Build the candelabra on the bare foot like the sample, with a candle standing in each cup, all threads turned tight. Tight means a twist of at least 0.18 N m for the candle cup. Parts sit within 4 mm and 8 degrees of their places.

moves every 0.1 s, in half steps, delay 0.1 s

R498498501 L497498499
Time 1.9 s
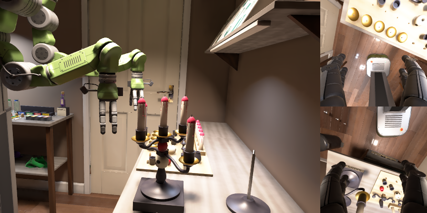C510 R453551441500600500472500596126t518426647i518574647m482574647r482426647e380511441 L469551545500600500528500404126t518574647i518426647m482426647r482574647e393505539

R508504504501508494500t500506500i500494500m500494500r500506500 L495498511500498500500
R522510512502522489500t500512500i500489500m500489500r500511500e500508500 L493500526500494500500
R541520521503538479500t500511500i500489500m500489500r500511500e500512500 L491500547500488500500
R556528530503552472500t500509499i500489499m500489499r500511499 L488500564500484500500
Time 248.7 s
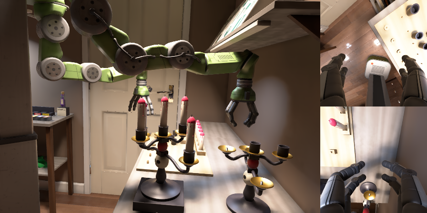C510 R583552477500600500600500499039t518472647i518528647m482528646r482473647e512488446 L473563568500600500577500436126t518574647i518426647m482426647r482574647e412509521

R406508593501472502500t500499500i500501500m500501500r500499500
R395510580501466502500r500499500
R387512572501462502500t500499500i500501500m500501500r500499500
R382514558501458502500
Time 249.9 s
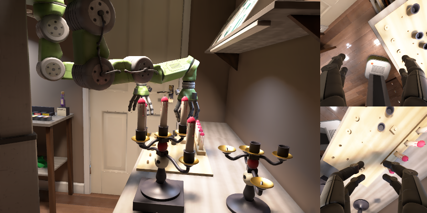C510 R532559506500600500581500559043t518471647i518530647m482530646r482470647e477502452 L473563568500600500577500436126t518574647i518426647m482426647r482574647e412509521

hold
hold
B505505500
B514515500
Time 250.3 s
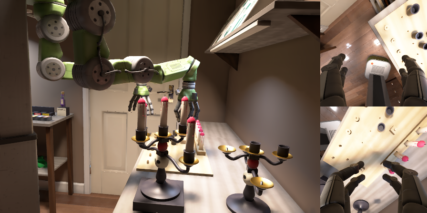C510 R532559506500600500581500559043t518471647i518530647m482530646r482470647e477502452 L473563568500600500577500436126t518574647i518426647m482426647r482574647e412509521

B525526500
B534536500
B540542500
B543546500
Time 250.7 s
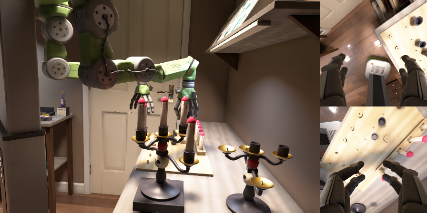C510 R533559521500600501581500559043t518471647i518530647m482530646r482470647e478502465 L473562583500600501577501436126t518574647i518426647m482426647r482574647e413509534

B544547501
B541544501
B536538500
B528530500
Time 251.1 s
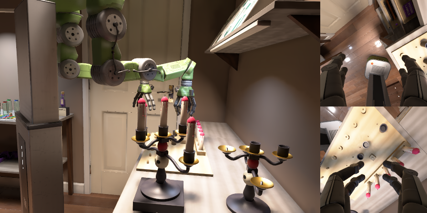C510 R534559548500600500581500559043t518471647i518530647m482530646r482470647e479502491 L475563610500600500577500436126t518574647i518426647m482426647r482574647e414509559

B519520500
B509509500
hold
hold
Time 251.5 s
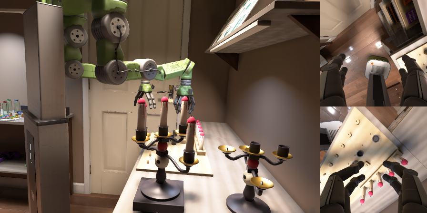C510 R535559558500600500581500559043t518471647i518530647m482530646r482470647e479502503 L475563620500600500577500436126t518574647i518426647m482426647r482574647e414509571

hold
hold
hold
hold
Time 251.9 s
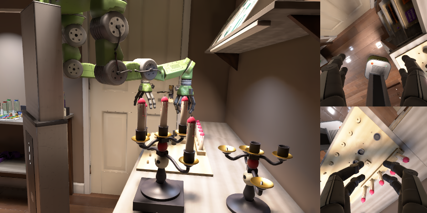C510 R535559556500600500581500559043t518471647i518530647m482530646r482470647e480502503 L475562618500600500577500436126t518574647i518426647m482426647r482574647e415509571

hold
hold
hold
hold
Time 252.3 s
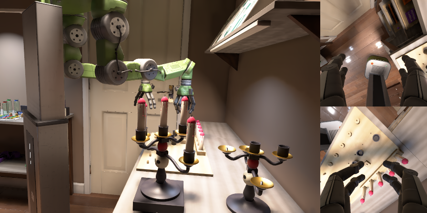C510 R535559557500600500581500559043t518471647i518530647m482530646r482470647e480502503 L475563619500600500577500436126t518574647i518426647m482426647r482574647e415509571

R490516517500492500500t500499500e502498511 Le504490502
R480538538500484500500i500501500m500501500r500499500
R469560555500476500500t500499500
R463574563500470500500
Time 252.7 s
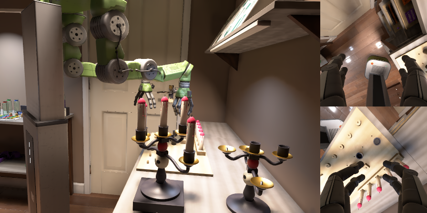C510 R533564562499600500577500564044t518470647i518530647m482530646r482470647e480502505 L475562619500600500577500436126t518574647i518426647m482426647r482574647e415507571

R465576562502468499500
R470572552502472499500t500499500
R481558532502478499500
R488542515502484499500
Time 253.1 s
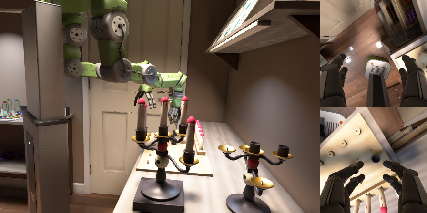C510 R526579574499600499562501579045t518469647i518530647m482530646r482470647e479507512 L475563619500600500577500436126t518574647i518426647m482426647r482574647e415508571

R493522504
R497508499502496499500
R499500498
hold
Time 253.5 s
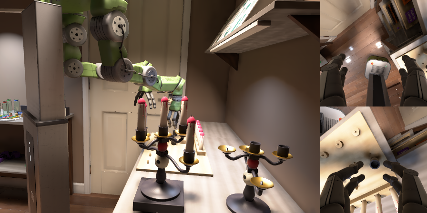C510 R525584575500600500557500582045t518469647i518530647m482530646r482470647e479509514 L475563619500600500577500436126t518574647i518426647m482426647r482574647e415508571

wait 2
R501498497
hold
R501500497
hold
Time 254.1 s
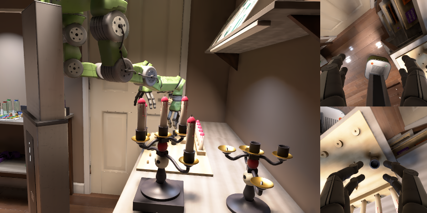C510 R526584575500600500557500582046t518469647i518530647m482530646r482470647e479509514 L475563619500600500577500436126t518574647i518426647m482426647r482574647e415508571

hold
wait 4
R498520501t500505500i500495500m500495500r500506500e506492508 Le502490503
R498540504t500508500i500492500m500493500r500508500
R498548504t500512500i500488500m500488500r500513500
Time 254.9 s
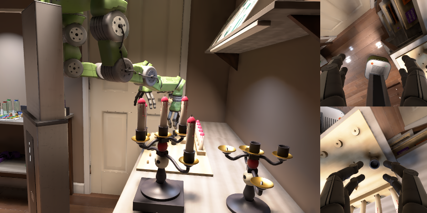C510 R526585575500600500557500582044t518470647i518530647m482530646r482470647e480509514 L475563619500600500577500436126t518574647i518426647m482426647r482574647e415507571

R499542503t500512500i500488500m500489500r500513500
R500524500t500512500i500488500m500488500r500512500
Rt500505500i500495500m500493500r500506500
Rt500505500i500495500m500495500r500505500
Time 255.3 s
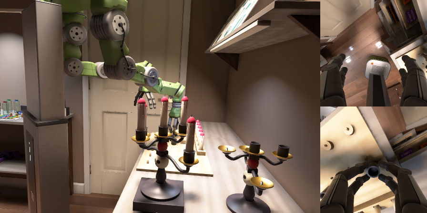C510 R526594576500600500557500582016t518484647i518517647m482517647r482485647e481510516 L475563619500600500577500436126t518574647i518426647m482426647r482574647e415506571

Rt500502499i500497499m500498499r500503499
Rt500506498i500492497m500494498r500508497
Ri500492497m500493498r500508497
Rm500494498
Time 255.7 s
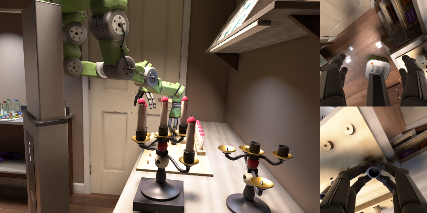C510 R526594576500600500557500582007t518489646i518512646m482512646r482489647e481511516 L475563619500600500577500436126t518574647i518426647m482426647r482574647e414506571

Ri500495498
Rt500503499
hold
hold
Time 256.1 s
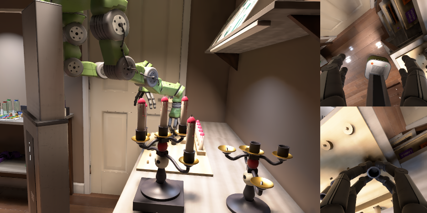C510 R526594576500600500557500582004t519490646i518510646m482511646r482491646e481511516 L475563619500600500577500436126t518574647i518426647m482426647r482574647e414506571

hold
hold
R499474498
R498448497500496500500
R501436487500492500500
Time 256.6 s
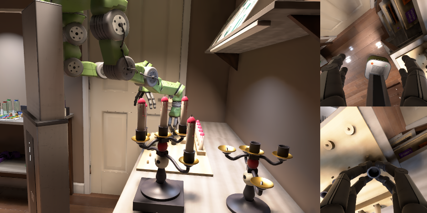C510 R526593576500600500557500582004t519490646i518510646m482511646r482491646e481510516 L475563619500600500577500436126t518574647i518426647m482426647r482574647e414506571

R503444469500486500500
R509450438500480500500
R513458409500472500500
R518462387498468501500e481518429 Le504498502
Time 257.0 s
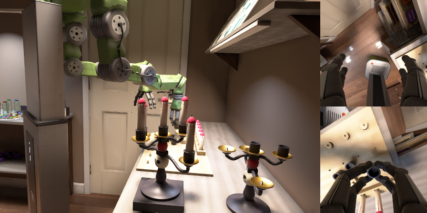C510 R527580568500600501547499588004t519490646i518510646m482510646r482491646e478508510 L475563619500600500577500436126t518574647i518426647m482426647r482574647e414506571

R521466377498466501500
R522470375498466501500
R522472375498466501500
R522474375497466499500
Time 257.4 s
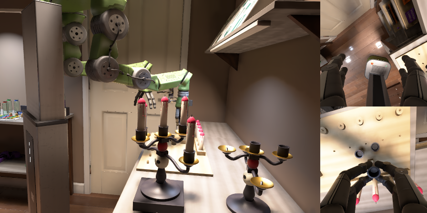C510 R532573543500600501525499597004t519490646i518510646m482510646r482491646e473512494 L475563619500600500577500436126t518574647i518426647m482426647r482574647e415506571

R522474375497466499500
R520476373497466499500
R522476372498466501500
R522478372498466501500
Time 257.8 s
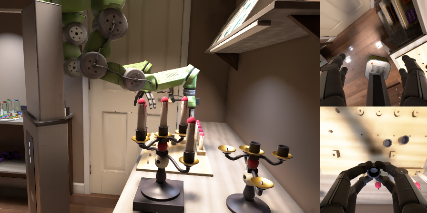C510 R536568518500600501501499600004t519490646i518510646m482510646r482491646e468512483 L475563619500600500577500436126t518574647i518426647m482426647r482574647e415506571

R522478372497466499500
R522478375497466499500
R522476375497466499500
R520476373497466499500
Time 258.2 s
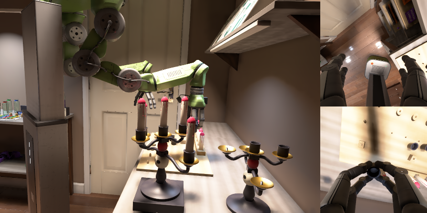C510 R541563493500600501477499597004t519490646i518510646m482510646r482491646e466513476 L475563619500600500577500436126t518574647i518426647m482426647r482574647e415506571

R520476373497466499500
R520476373498466501500
R520476373498466501500
R522476372499466498500
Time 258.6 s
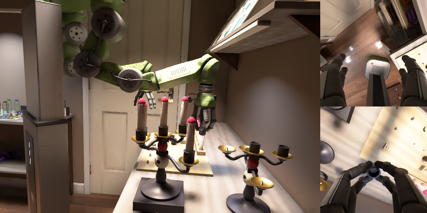C510 R545558467500600501455499589004t519490646i518510646m482510646r482491646e470512471 L475563619500600500577500436126t518574647i518426647m482426647r482574647e415506571

R522476375499466498500
R520476373497466499500
R520476376497468499500
R519476381497468499500
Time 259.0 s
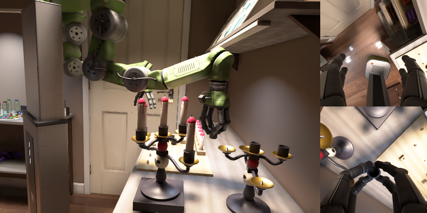C510 R550554442500600501435499576004t519490646i518510646m482510646r482491646e478511463 L475563619500600500577500436126t518574647i518426647m482426647r482574647e415506571

R518478391499470498500
R512482415499478498500
R507486440499484498500
R505490461497490499500
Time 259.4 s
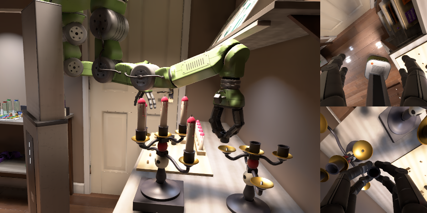C510 R554550422500600501422499563004t519490646i518510646m482510646r482491646e486508454 L476563619500600500577500436126t518574647i518426647m482426647r482574647e415506571

R502492474497494499500
R502494482499494498500
R500494483499494498500
R499494488t499504498i501496499m501496498r501505498
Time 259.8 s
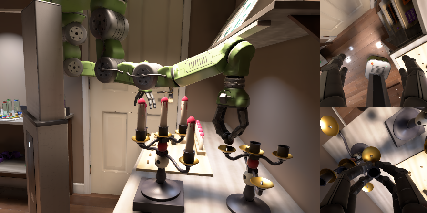C510 R555549417500600500419500559004t519490646i518510646m482510646r482491646e489507450 L475563619500600500577500436126t518574647i518426647m482426647r482574647e415506571

R498496494
hold
hold
hold
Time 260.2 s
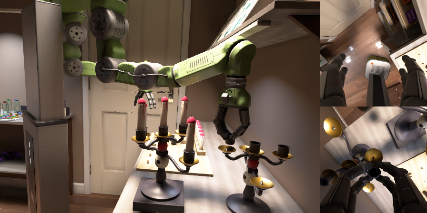C510 R555549415500600500418500557004t518491645i518511646m482511645r482491646e489507449 L475563619500600500577500436126t518574647i518426647m482426647r482574647e415506571

hold
R497498502
R495498503
hold
hold
